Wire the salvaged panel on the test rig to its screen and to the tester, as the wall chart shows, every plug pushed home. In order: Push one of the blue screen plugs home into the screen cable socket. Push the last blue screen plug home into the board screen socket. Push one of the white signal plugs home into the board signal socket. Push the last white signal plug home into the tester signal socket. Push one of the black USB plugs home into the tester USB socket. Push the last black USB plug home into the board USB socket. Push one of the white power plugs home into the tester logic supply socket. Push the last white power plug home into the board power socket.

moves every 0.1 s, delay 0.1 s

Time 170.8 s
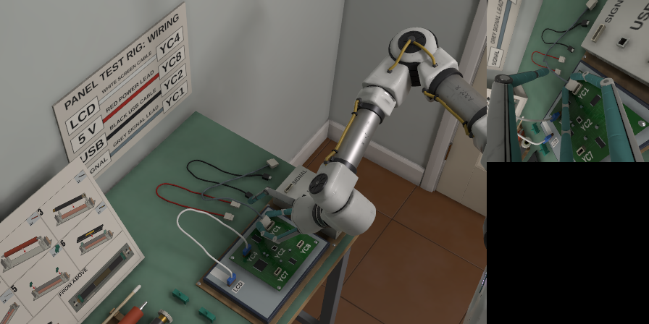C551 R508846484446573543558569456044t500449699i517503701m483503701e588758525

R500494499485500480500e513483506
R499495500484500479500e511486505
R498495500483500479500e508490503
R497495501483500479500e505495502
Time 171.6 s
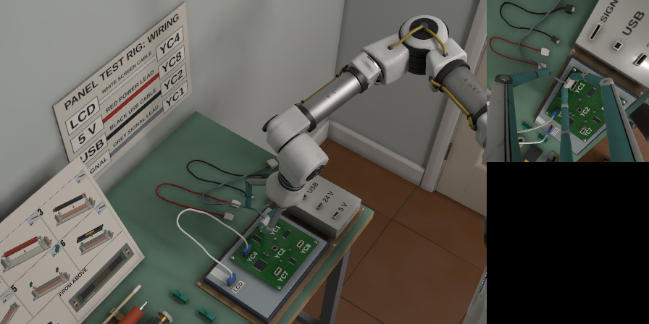C551 R509846484483597515577522440044t500449699i516502701m482501701e589753525

R497498500488500485500
hold
hold
hold
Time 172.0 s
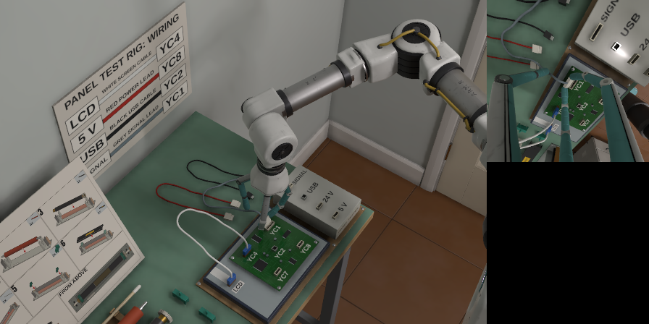C551 R508846485498600502579503439044t500449699i516502701m482501701e586754524

hold
hold
R500496498
R500493499
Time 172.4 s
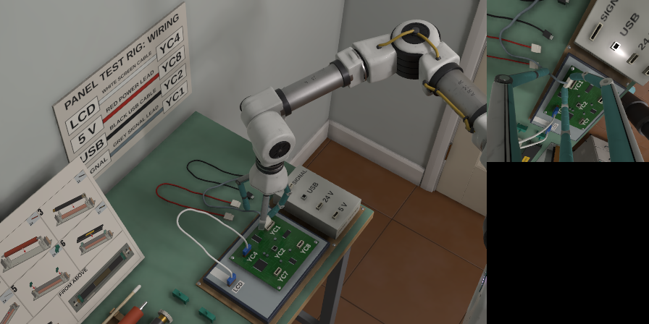C551 R509846484498600502579503439044t500449699i516502701m482501701e586754524

R499489499
R499487500500500501500
R501489498504500505500
R503493497508500510500
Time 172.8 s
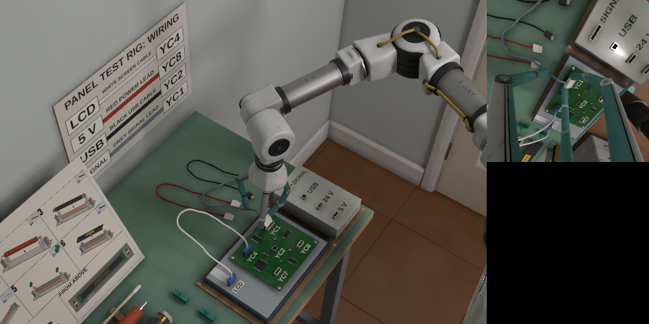C551 R508843485498600502579503439044t500449699i516503701m482503702e587753524

R506497495511500515500
R508499494513500517500
R509500493514500519500
R508500493514499519500
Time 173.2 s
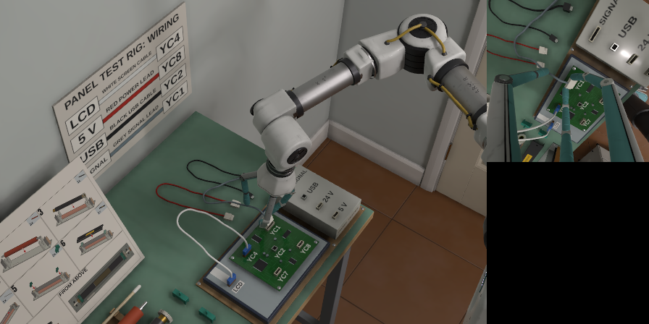C551 R509842485483598514577521440044t500449699i516503701m482504702e590750526

R508501493514499519500
R508501493514500518500
R509502493514500518500e498504499
R508502492514500518500e494506498
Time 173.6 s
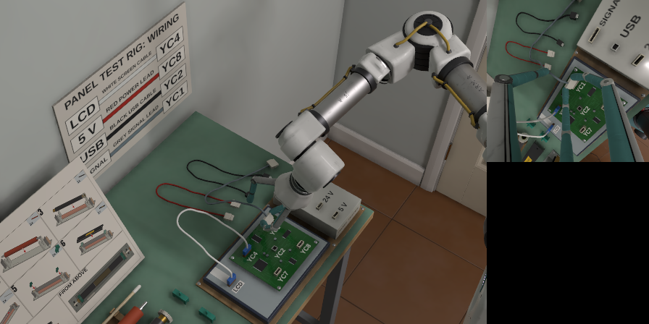C551 R510842484465589528571545446044t500449699i516504701m482504702e591751526

R507501493513500517500e492507497
R506501494511500515500e493509498
R504500495508500511500e494507498
hold
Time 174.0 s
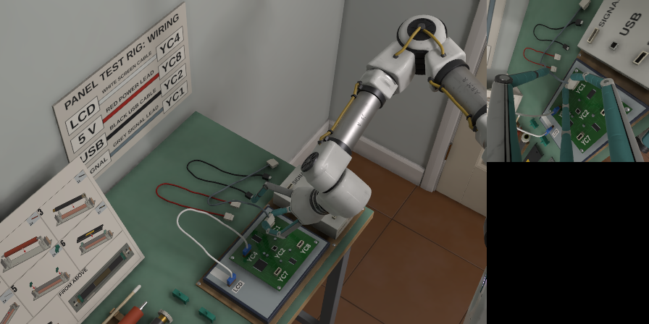C551 R511842483450577540561564453044t500449699i516504701m482504702e588753525

hold
hold
hold
hold
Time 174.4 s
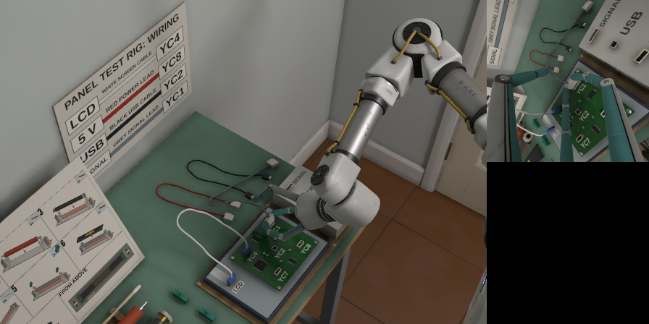C551 R511842483447574542559567455044t500449699i516504701m482504702e587753525

hold
hold
hold
hold
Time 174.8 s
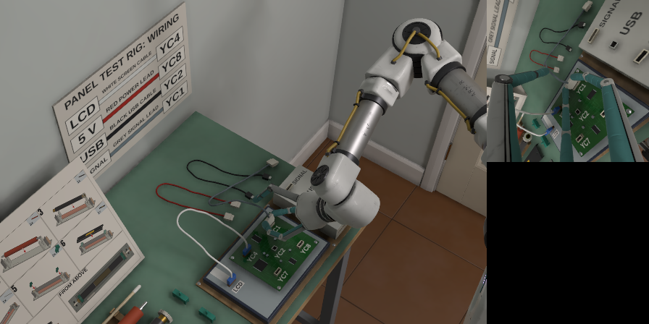C551 R511842483447574542559567455044t500449699i516504701m482504702e587753525

hold
R499498499498500501500
R499498500496500503500
R499500500
hold
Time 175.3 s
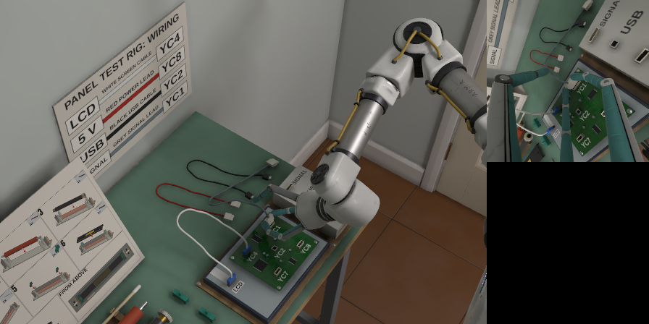C551 R511842483446574540558567454044t500449699i516504701m482504702e590754526

R500502499
hold
R501501499
hold
